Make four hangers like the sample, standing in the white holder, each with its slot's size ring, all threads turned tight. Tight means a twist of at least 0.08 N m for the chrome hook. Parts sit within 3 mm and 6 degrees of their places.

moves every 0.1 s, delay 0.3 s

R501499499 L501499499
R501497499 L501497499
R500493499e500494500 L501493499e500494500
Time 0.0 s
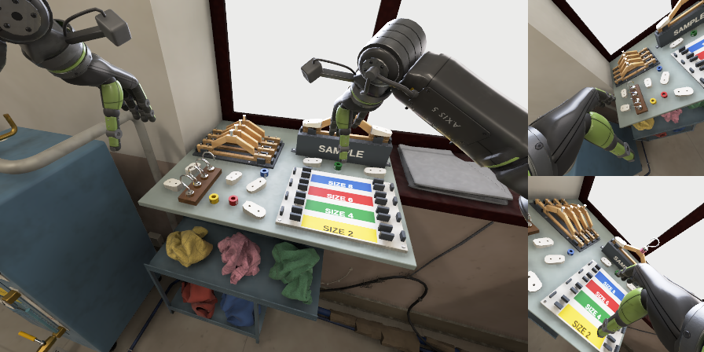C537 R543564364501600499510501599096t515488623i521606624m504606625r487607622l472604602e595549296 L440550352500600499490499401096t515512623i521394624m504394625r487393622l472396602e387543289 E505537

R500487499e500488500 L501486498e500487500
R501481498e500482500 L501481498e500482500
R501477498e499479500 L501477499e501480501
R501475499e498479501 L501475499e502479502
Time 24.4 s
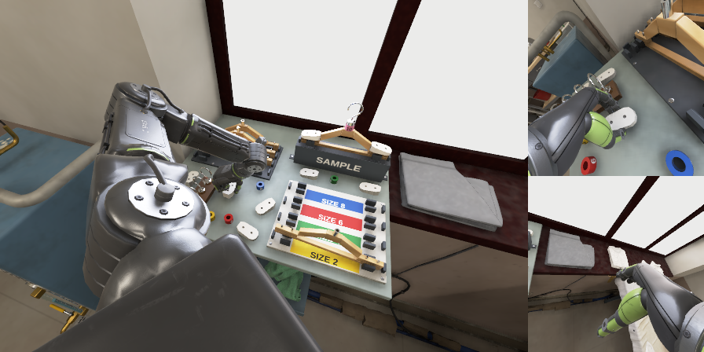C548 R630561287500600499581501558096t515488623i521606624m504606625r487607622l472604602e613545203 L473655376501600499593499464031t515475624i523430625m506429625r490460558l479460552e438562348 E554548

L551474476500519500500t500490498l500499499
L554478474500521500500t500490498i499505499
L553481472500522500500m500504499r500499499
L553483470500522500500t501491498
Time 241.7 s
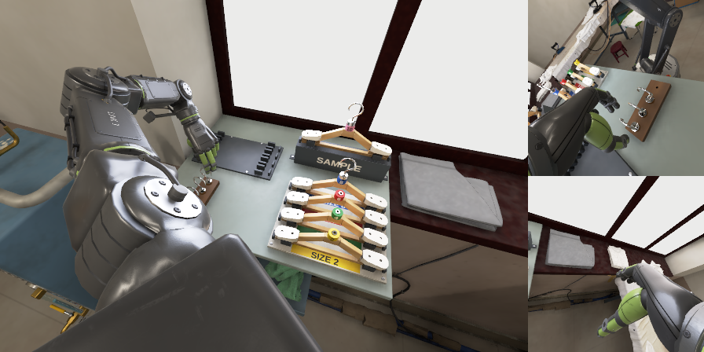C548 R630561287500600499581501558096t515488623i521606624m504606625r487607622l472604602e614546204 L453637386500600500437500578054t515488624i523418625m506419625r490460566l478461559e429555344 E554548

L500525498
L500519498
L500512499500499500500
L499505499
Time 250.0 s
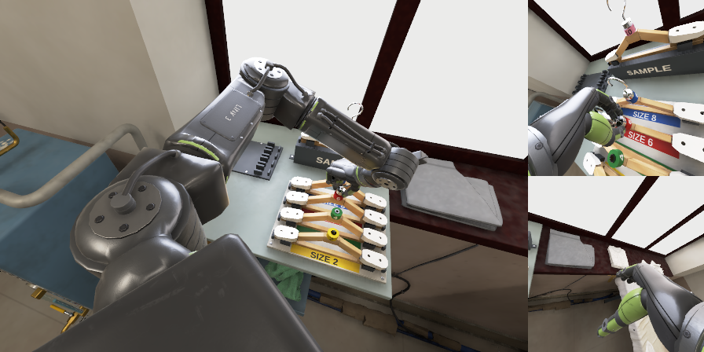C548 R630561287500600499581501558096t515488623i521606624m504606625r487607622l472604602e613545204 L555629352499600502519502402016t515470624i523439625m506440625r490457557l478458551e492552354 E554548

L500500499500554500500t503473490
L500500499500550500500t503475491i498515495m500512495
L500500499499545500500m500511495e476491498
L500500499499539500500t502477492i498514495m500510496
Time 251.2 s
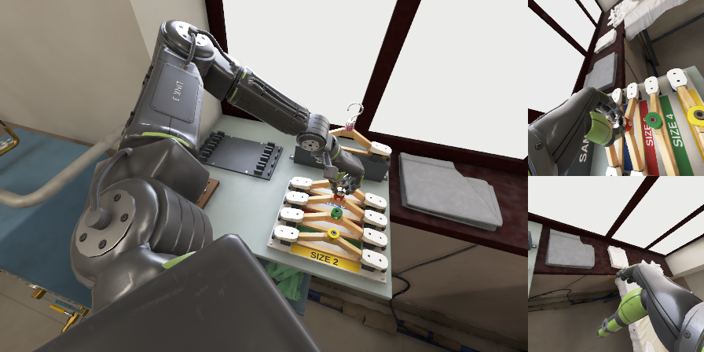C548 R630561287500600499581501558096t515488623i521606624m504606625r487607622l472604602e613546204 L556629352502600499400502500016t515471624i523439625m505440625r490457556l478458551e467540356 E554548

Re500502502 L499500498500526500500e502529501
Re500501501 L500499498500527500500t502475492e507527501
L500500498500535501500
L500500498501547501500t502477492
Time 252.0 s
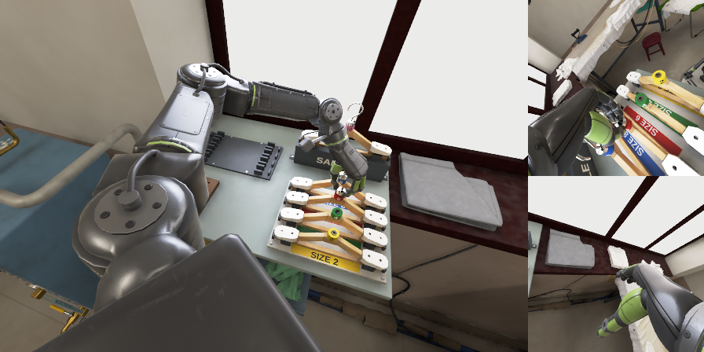C548 R630561287500600499581501558096t515488623i521606624m504606625r487607622l472604602e613546204 L556629352501600498440503580016t516470624i524439625m506440625r490457556l478458551e478560356 E554548

L499500497501557501500i497512496
L499499498502557501500e550496481
L499499498501558501500t502477492i497514495m500509496
L499499499501556501500t502475491m500510495
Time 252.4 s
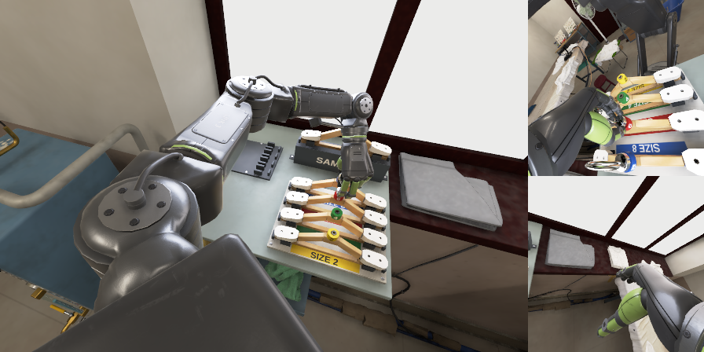C548 R630561287500600499581501558096t515488623i521606624m504606625r487607622l472604602e613546204 L556629352501600496520504598016t515471624i524439625m506440625r490457556l478458551e500561351 E554548

L499499499501551501500i498515494m500511495e519493490
L499500499501544501500e510497494
L499499500502528501500e503507497
L500499500502513500500
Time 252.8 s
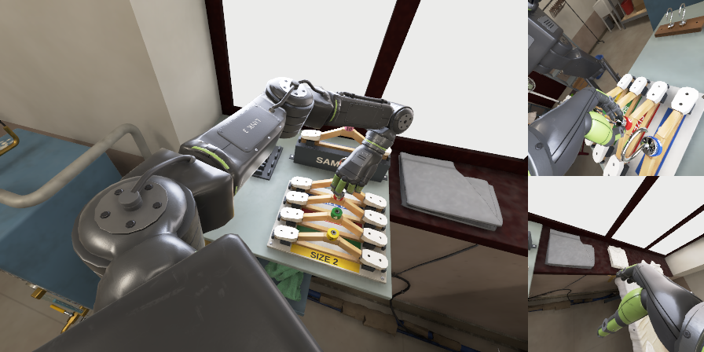C548 R630561287500600499581501558096t515488623i521606624m504606625r487607622l472604602e613546204 L555629352499600497587503550016t515470624i524439625m506440625r490457556l478458551e512558345 E554548

L500499500501503500500
L499499500
Lt502477492i497514495m500510496
L500499499t501489497i498507498m500505498
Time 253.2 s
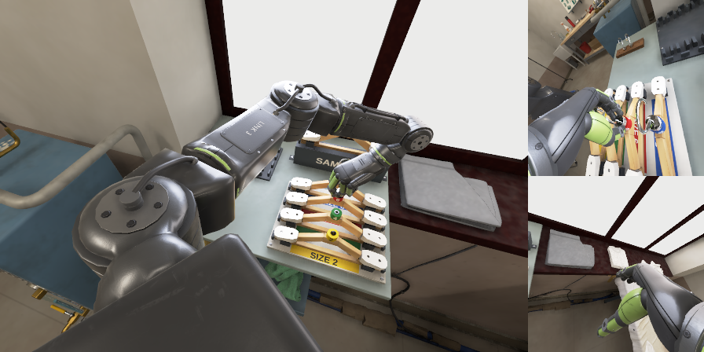C548 R630562287500600499581501558096t515488623i521606624m504606625r487607622l472604602e613546204 L555630352497600498598503517016t515470624i524439625m506440625r490457556l478458551e512561345 E554548

Lt500501500i500499500m499500500
L500499498t500502500i500498500m500498500
Lt500504500i500496500m500496500
L500497499t500511500i500488500m500486500r500502502l500501502
L499495499t500509500i500487499m500486499r500501503l500501503
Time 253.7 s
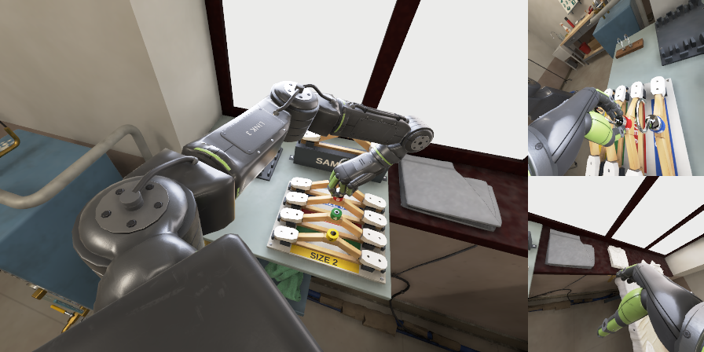C548 R630562287500600499581501558096t515488623i521606624m504606625r487607622l472604602e613546204 L555630352497600498598503518019t515472624i524437626m506439625r490457556l478458551e512561345 E554548

L499492499500499499500t500505500i500493500m500492500r500502507l501502506e500495501
L499491498501496498500i499499500r500500505l500501504e500490501
L500491498501487498500r500500502l500500502
L502492499501476498500r500500502l500500502
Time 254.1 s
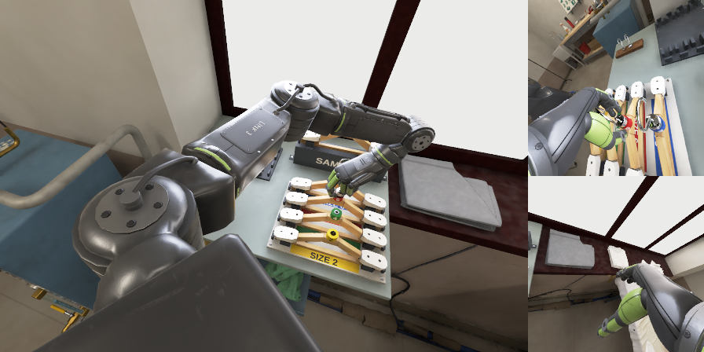C548 R630561287500600499581501558096t515488623i521606624m504606625r487607622l472604602e612546204 L555628351497600498598503518041t515481624i524425625m506425625r490458558l478459553e512560345 E554548

L500497499500464500500
L501497501500453500500r500500502e493508504
L500499501500446500500r500500502l501500501
L499498501500445499500l501500501e473505513
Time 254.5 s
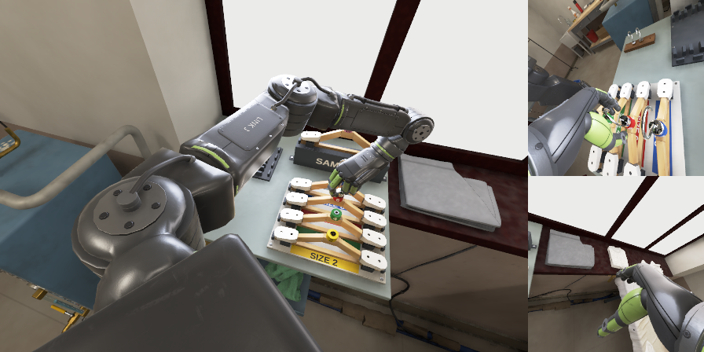C548 R630562287500600499581501558096t515488623i521606624m504606625r487607622l472604602e613546204 L556626351500600500590500543041t515481624i523426625m506425625r490459563l478460557e510560346 E554548

L498497502500445499500r500501501
L498499501500445499500r500501501l500501501
L498500501500444500500
L498499501500444500500
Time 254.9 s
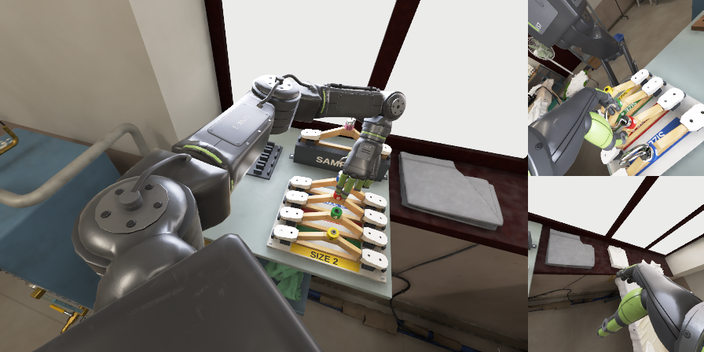C548 R629560287500600499581500558096t515488623i521606624m504606625r487607622l472604602e613545204 L557624352500600500531500595041t515481624i523426625m506425625r490459565l479460559e498560352 E554548

L498498500500446499500e449493506
L497498500501446499500
L498498499501451499500
L498498498500460498500
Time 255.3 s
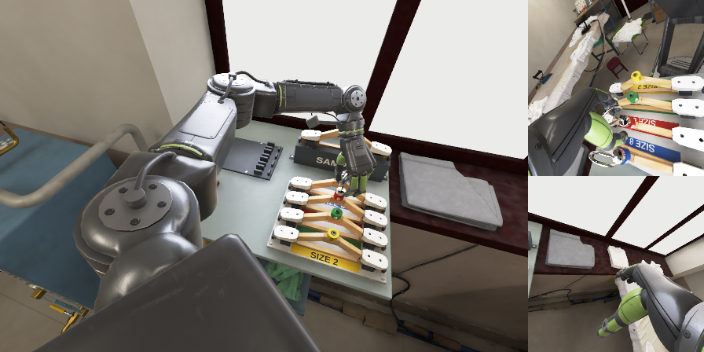C548 R630561287500600499581501558096t515488623i521606624m504606625r487607622l472604602e613546204 L556625353499600499450500586041t515481624i523426625m506425625r490460566l478461560e475560356 E554548

L498499497500465499500
L498499498500467500500
L499498498500468500500
L499499497500469500500
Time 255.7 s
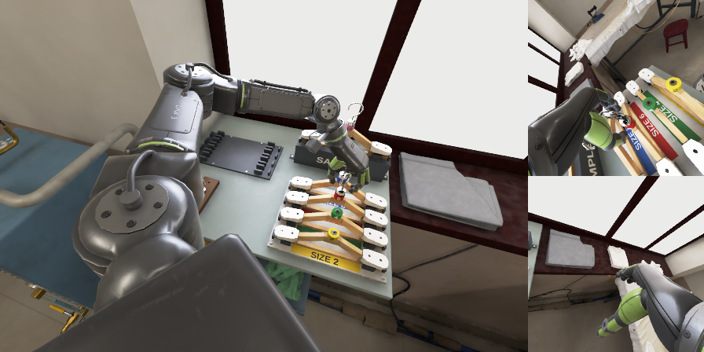C548 R630560287500600499581501558096t515488623i521606624m504606625r487607622l472604602e613546204 L556624354500600499406500535041t515481624i523426625m506425625r490460566l478461560e461556356 E554548

Re500500500 L499499497500470500500e497507499
L499500498500468500500e502516499
L499504498501466500500
L501507497501474499500
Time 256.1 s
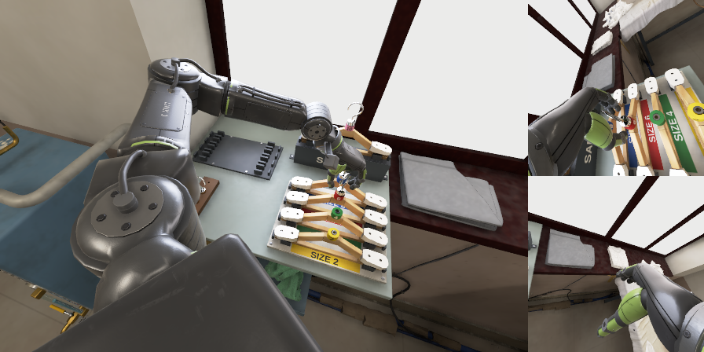C548 R630561287500600499581501558096t515488623i521606624m504606625r487607622l472604602e613546204 L555624353499600499401499488041t515481624i523426625m506425625r490460566l478461560e458556355 E554548

L502508498500488499500
L502506498500497500500
L500502499
hold
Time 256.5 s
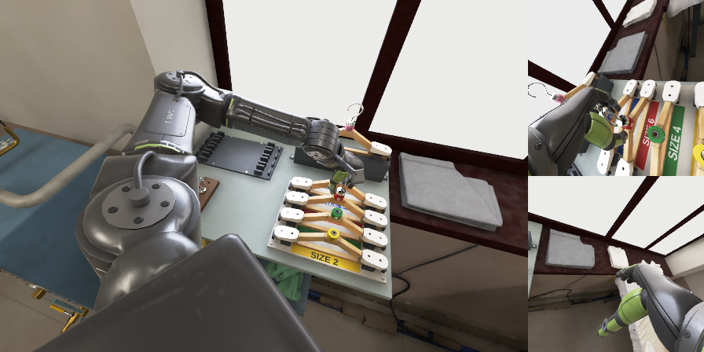C548 R630561287500600499581501558096t515488623i521606624m504606625r487607622l472604602e613546204 L555627353500600499414500449041t515481624i523426625m506425625r490460566l478461560e460561355 E554548

hold
L500499498t500499500i500501500m500502500
L500500498t500488500i500512500m500512500
L500501499m500512500
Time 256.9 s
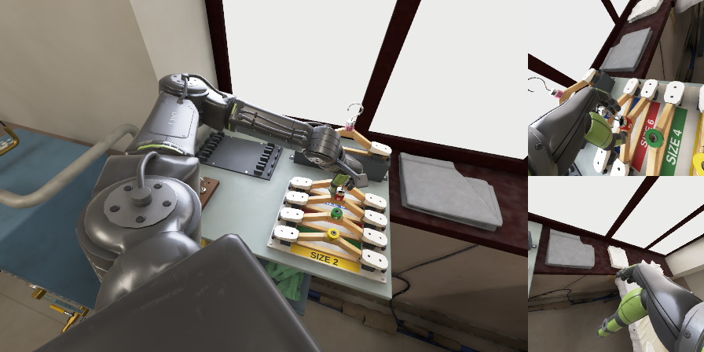C548 R630561287500600499581501558096t515488623i521606624m504606625r487607622l472604602e613546204 L555629353500600499414499448041t515481624i523426625m506425625r490460566l478461560e461562355 E554548

Lt500489500i500512500m500512500
L500499498500503500500t500497500
L500500498500517500500t501486496i499508498m500506497r500500499l501499499
L499501499500531500500t503470488i498514494m499511493r500500497l501499497e495490500
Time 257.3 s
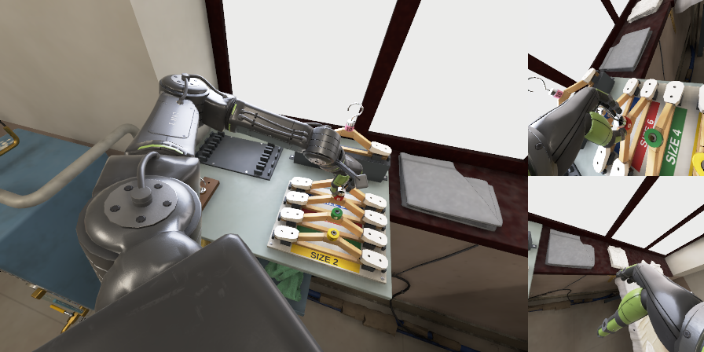C548 R630561287500600499581501558096t515488623i521606624m504606625r487607622l472604602e613546204 L555629353500600499414499449021t515472624i524436626m506436626r490460566l478461560e461562355 E554548

L499500499500534500500t504465484i497516493m499513492e500484501
L500500499500531500500t503470487i497515494m499512494r500500497l501500497e505485502
L501499500500530500500t503470487i497519493m500514494r500500497
L500499499501530500500t503473490i498517494m500513495r500500497l500500498
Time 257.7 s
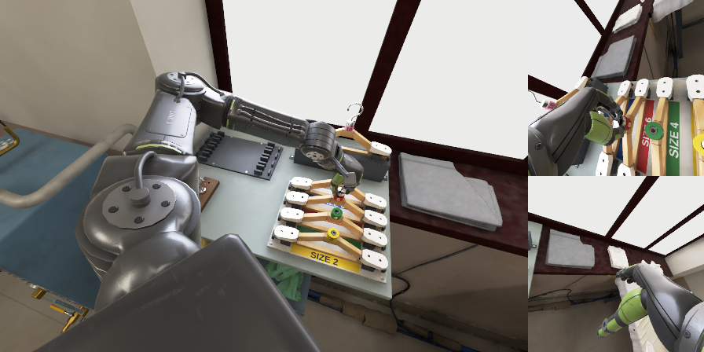C548 R630561287500600499581501558096t515488623i521606624m504606625r487607622l472604602e613546204 L555630352499600499403499477016t515469624i524437626m506439625r490460564l479460558e459558356 E554548

L500499498501531500500t503472488i497518493r500500497l500500498
L500499498500532500500t503473489i496517494r500500497l500500498
L500499498500534500500t503475491i497516495m500511495l500499498
L500499498500540500500t502476491i498515495r500499498l500499498e528510501
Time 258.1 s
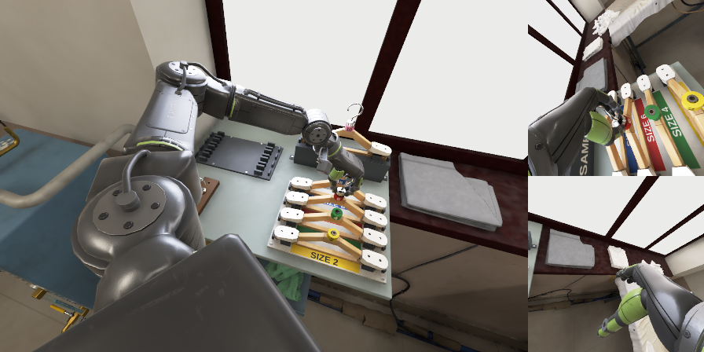C548 R630561287500600499581501558096t515488623i521606624m504606625r487607622l472604602e613546204 L556630353500600500402500522016t515469624i525437626m506439625r490460561l479460555e462557356 E554548

L500500498500548500500t502478492m500510496r500499498
L501500498500552500500t502479492i497514495m500509496l500499499e549509497
L501499498500555500500t502479493r500499499l500499499
L500499498501556500500e558503490
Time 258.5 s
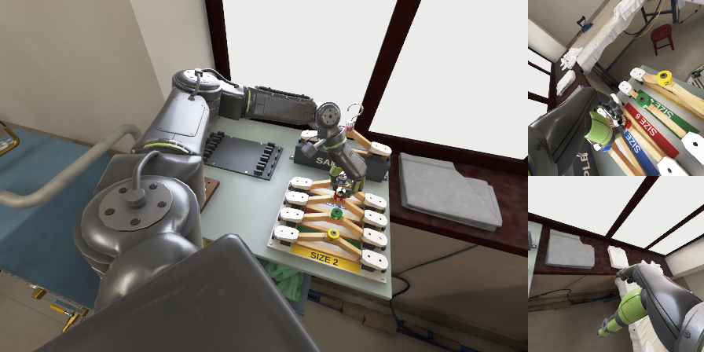C548 R630561287500600499581501558096t515488623i521606624m504606625r487607622l472604602e613546204 L556630353500600499430500571016t515469624i524437626m506440625r490459558l479460552e474562356 E554548

L500500497501555500500t502477492r499499499
L499499498501555500500r499499499
L499499498501556501500t502476491i498515495m500510496r499499499e545496482
L499499498502555501500t502475491
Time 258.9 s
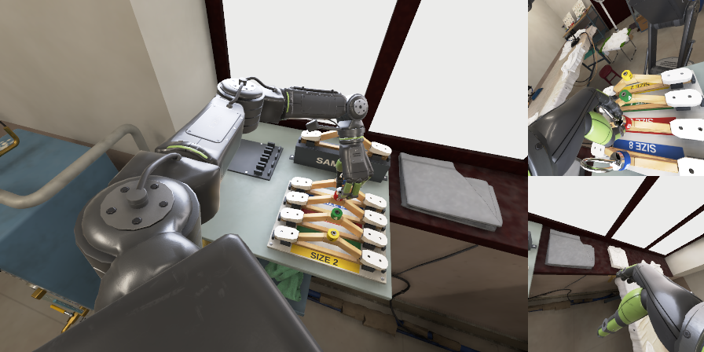C548 R630561287500600499581501558096t515488623i521606624m504606625r487607622l472604602e613546204 L556629352501600499505501600016t515470624i524437626m506440625r490458557l478459551e496563352 E554548

L499499499502556500500r500499500
L499499499501550500500e516493492
L499499499501541500500t502476492
L499499500501526500500
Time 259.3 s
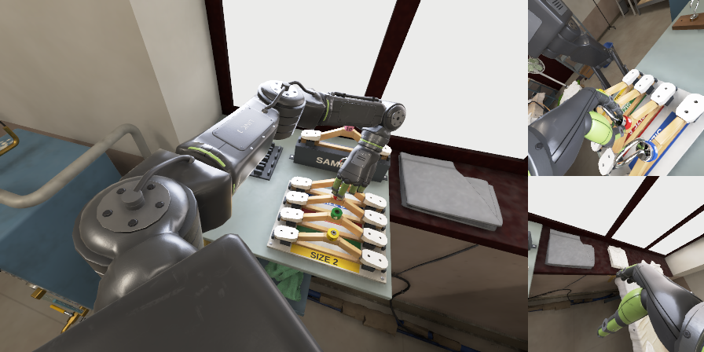C548 R630561287500600499581501558096t515488623i521606624m504606625r487607622l472604602e612546204 L556630352500600499577501564016t515470624i524437626m506440625r489458556l478458551e509561347 E554548

L499499500501510500500
L499499500501502500500t501482494i498512496m500507497
Lt501485496i498510497m500505498
hold
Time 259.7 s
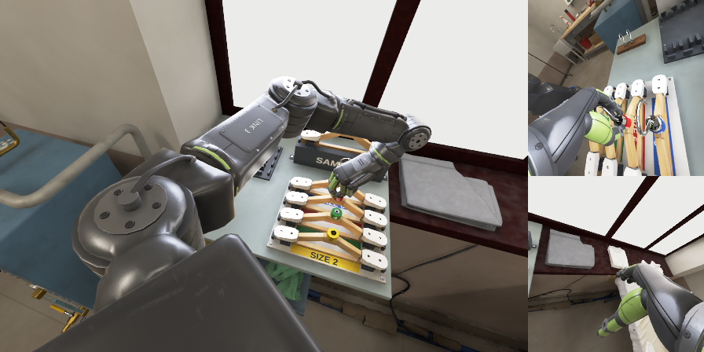C548 R630561287500600499581501558096t515488623i521606624m504606625r487607622l472604602e613546204 L555630352500600499598500518016t515470624i524438626m506440625r490457556l478458551e511559346 E554548

L499499499
hold
L499500499
Lt501485496
hold
Lt501483494i498511496m500506497
Lt502481494i498512496m500507497
Lt501487496i498508497m500505498
Lt500497500i500502500m500501500
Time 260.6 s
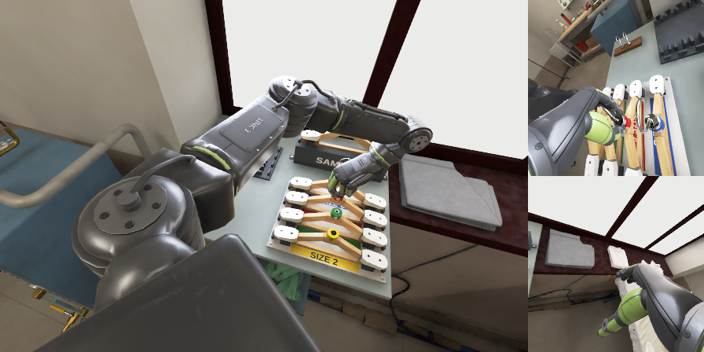C548 R630561287500600499581501558096t515488623i521606624m504606625r487607622l472604602e613546204 L555630352500600499598500517018t515471624i524437626m506439625r490457556l478458551e511559346 E554548

L499499499t500502500i500498500m500498500
Lt500504500i500496500m500496500
L499499499t500506500i500493500m500492500r500500501l500500501
L499496499t500511500i500489500m500487500r500502503l500501504
L499493499500499500500t500507500i500492500m500490500r500503504l500501503
L500490498500497500500m500495500r500503504l501502505
L500489498500492500500r500501506l501500503
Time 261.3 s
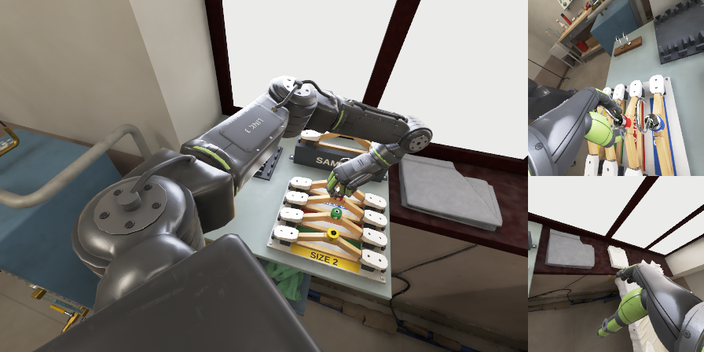C548 R630561287500600499581501558096t515488623i521606624m504606625r487607622l472604602e613546204 L555630352500600499598500517033t515478625i524429626m506430625r490458558l478459552e511559346 E554548

L501491498500481500500l500500503
L501494498500469500500t500499500l500500502e500501499
L501497499500456500500i499501500r500500502e496504502
L500498501500448500500
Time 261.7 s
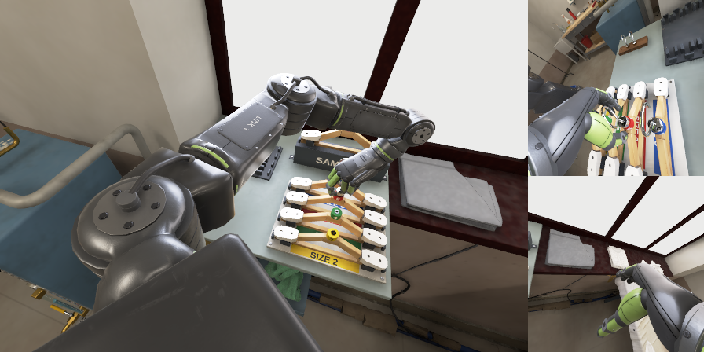C548 R630561287500600499581501558096t515488623i521606624m504606625r487607622l472604602e613546204 L556626351500600499595500532042t515481625i524425626m506425625r490460564l478460557e511558346 E554548

L499499502500446499500l501500501
L499498502500445499500e467503514
L498499501500444500500l501501501
L498499501500443500500
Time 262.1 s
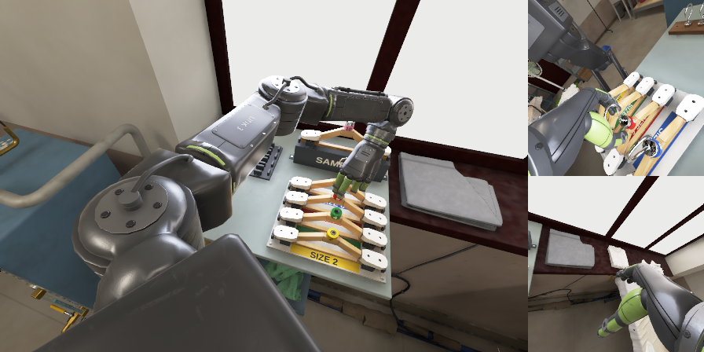C548 R630561287500600499581501558096t515488623i521606624m504606625r487607622l472604602e612546204 L556625352500600500548500588040t515481625i523426626m506425625r490460566l478460559e503561349 E554548

L498499501500444499500e447499511
L498498501501445499500r500499500
L498498500501445499500e451491504
L498498499500448499500
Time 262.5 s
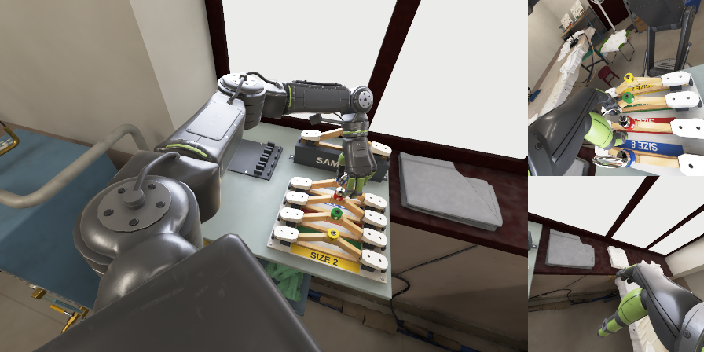C548 R630561287500600499581501558096t515488623i521606624m504606625r487607622l472604602e613546204 L556625353499600499466500594040t515480625i523426626m506425625r490460566l479461560e483561355 E554548

L498498498500458498500e470488499
L498498497500465499500
L498499498500468500500
L498499498500469500500
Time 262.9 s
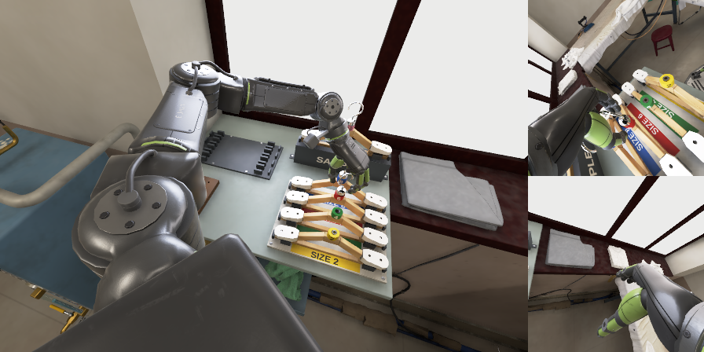C548 R630560287500600499581501558096t515488623i521606624m504606625r487607622l472604602e613546204 L556624354500600499411500545040t515480625i523426626m506425625r490460566l479461560e464555356 E554548

L498499497500470500500
Re500500500 L499499497500471500500e497502499
L499499498500470500500
L499499498500467500500
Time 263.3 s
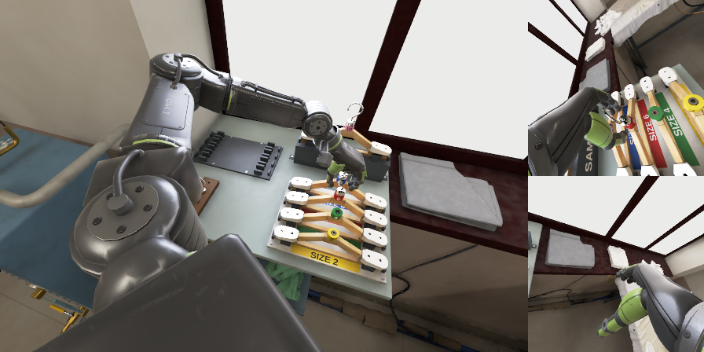C548 R630561287500600499581501558096t515488623i521606624m504606625r487607622l472604602e613546204 L555625353499600499400499499040t515480625i523426626m506425625r490460566l479461560e459552356 E554548

L499498498501463500500
L499498498501461500500
L500498497500455500500
L500499497500448500500e542505503
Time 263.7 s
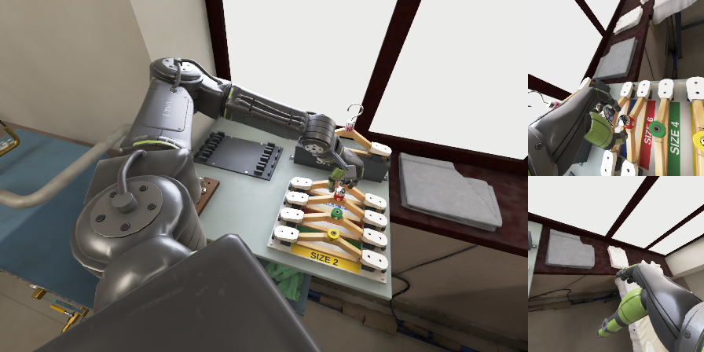C548 R630561287500600499581501558096t515488623i521606624m504606625r487607622l472604602e613546204 L554626353499600499412499452040t515480625i523426626m506425625r490460566l479461560e460555356 E554548

L500499497501444500500
L500498497501443500500e555507496
L500499496500444501500
L500500496500445501500e551506489
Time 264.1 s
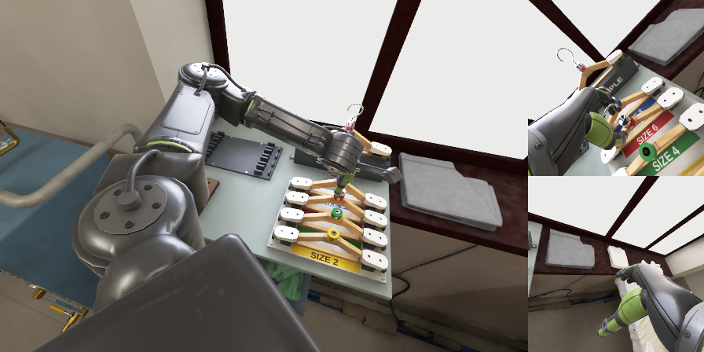C548 R630561287500600499581501558096t515488623i521606624m504606625r487607622l472604602e613546204 L554625352500600499469499405040t515480625i523426626m506425625r490460566l479461560e476558356 E554548

L501500496499445501500e547492488
L501499496500445501500e546477486
L502500498500451501500e539477486
Re500501500 L502503500500461500500e528484488
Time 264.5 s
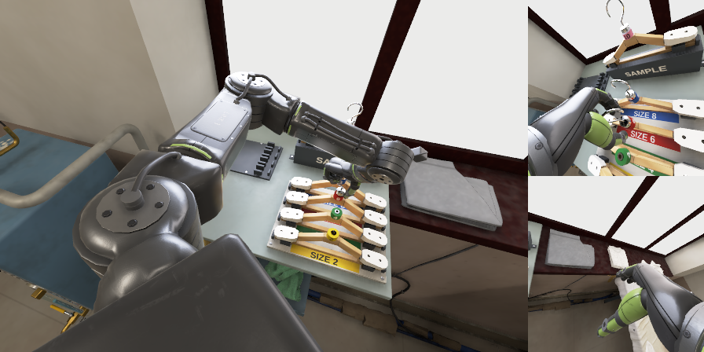C548 R630561287500600499581501558096t515488623i521606624m504606625r487607622l472604602e613546204 L554626351500600499550499414040t515480625i523426626m506425625r490460566l479461560e497559352 E554548

Re500500500 L500506501500478500500e516493492
L499508502500492500500e509498495
L499507501
L499501500
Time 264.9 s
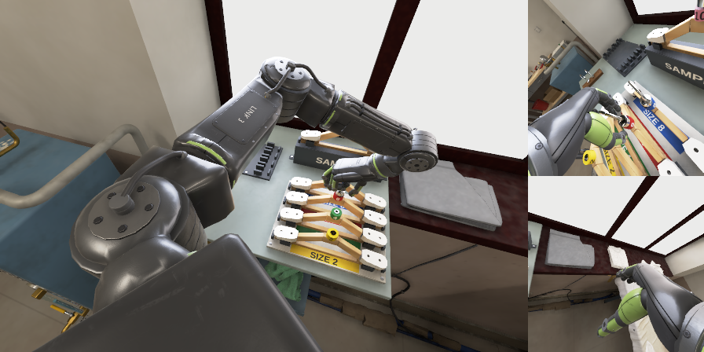C548 R630561287500600499581500558096t515488623i521606624m504606625r487607622l472604602e612546204 L555628351499600500589500455040t515480625i523426626m506425625r490460566l479461560e508552348 E554548

hold
hold
L499500499t500495500i500506500m500505500
L499502499t500488500i500513500m500512500
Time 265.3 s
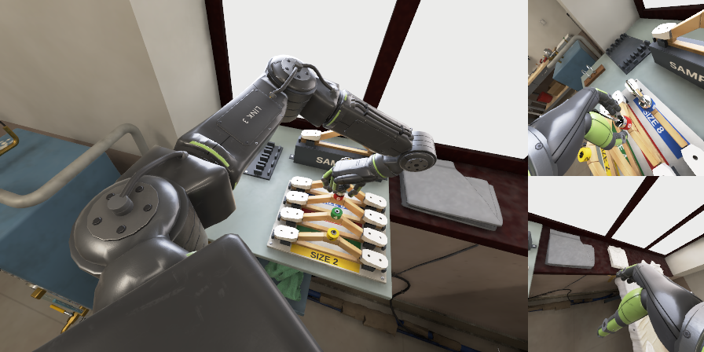C548 R630561287500600499581501558096t515488623i521606624m504606625r487607622l472604602e613546204 L555629352499600499590500456040t515480625i523426626m506425625r490460566l479461560e509551347 E554548

Lt500488500i500513500m500512500
L500500499500502500500t500493500i500507500m500506500
L499499499500517500500t500501499i500502499m500505499
L499499499500534499500t501485495i499511496m500506497r500500498l500500499
L499499500500546499500t503471489i498518494m499512494r500500497l500500497e482487508
